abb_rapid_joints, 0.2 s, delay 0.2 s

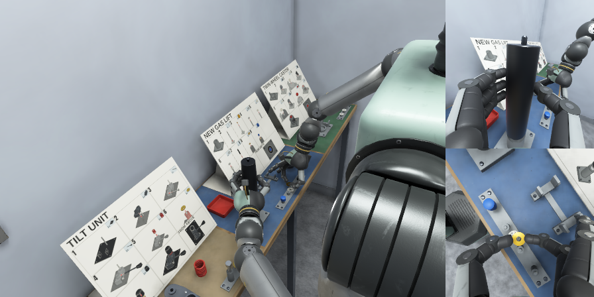R joints 46 70 -82 89 -38 6 131, 466 -386 31, 20 38 -90, 88 -47 0, 17, tips 0 -20 129, 23 95 135, 0 15 131, -23 94 136. L joints 2 5 -34 90 -25 3 94, 504 -175 196, 51 -86 0, -86 -51 0, 42, tips 0 31 144, 23 -29 146, 0 -29 146, -23 -29 146. Torso joints 825. Base. Camera 71 464 828, 53 -65 -54, -81 -57 -12
T_ROB_R: MoveAbsJ [45.7,70.3,-82.5,88.9,-38.0,6.2,130.6], vmax, fine, tool0;
T_ROB_R: g_MoveTo 16.5;
T_ROB_R: Set_thumb [0.0,-19.6,129.0];
T_ROB_R: Set_index [23.0,94.9,135.5];
T_ROB_R: Set_middle [0.0,14.6,131.1];
T_ROB_R: Set_ring [-23.0,93.9,135.6];
T_ROB_L: MoveAbsJ [2.0,4.8,-33.9,90.4,-25.2,3.2,94.1], vmax, fine, tool0;
T_ROB_L: g_MoveTo 42.4;
T_ROB_L: Set_thumb [0.0,30.9,144.1];
T_ROB_L: Set_index [23.0,-28.8,146.0];
T_ROB_L: Set_middle [0.0,-29.2,146.5];
T_ROB_L: Set_ring [-23.0,-29.1,146.1];
Set_torso [824.7];
Set_base [0.0,0.0,0.0];

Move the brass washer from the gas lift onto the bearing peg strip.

T_ROB_R: MoveAbsJ [44.6,71.7,-82.5,88.0,-37.1,7.9,129.1], vmax, fine, tool0;
T_ROB_R: g_MoveTo 1.5;
T_ROB_R: Set_thumb [0.0,-18.1,128.1];
T_ROB_R: Set_index [23.0,94.8,135.6];
T_ROB_R: Set_middle [0.0,12.2,129.7];
T_ROB_R: Set_ring [-23.0,94.0,135.5];
T_ROB_L: MoveAbsJ [2.1,4.8,-33.9,90.3,-25.2,3.2,94.0], vmax, fine, tool0;
T_ROB_L: g_MoveTo 27.6;
T_ROB_L: Set_thumb [0.0,-9.7,125.5];
T_ROB_L: Set_index [23.0,-2.9,136.3];
T_ROB_L: Set_middle [0.0,-5.3,139.4];
T_ROB_L: Set_ring [-23.0,-4.1,138.1];
Set_base [0.0,-0.1,0.0];
